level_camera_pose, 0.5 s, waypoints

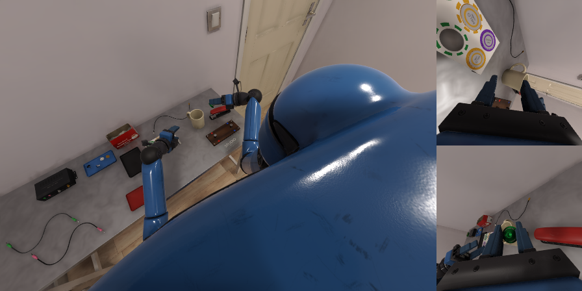R -27 584 594, -89 38 25, 45 64 62, 29. L -219 625 418, 16 54 83, 20 -84 51, 51. Base. Camera 1538, 0 88 48, 100 0 0
R493646399411538525545564562029 L445656354516554583520416551051 B500500500

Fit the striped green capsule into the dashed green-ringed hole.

R483644370401499516510572569026 L462649354546536581464424554051
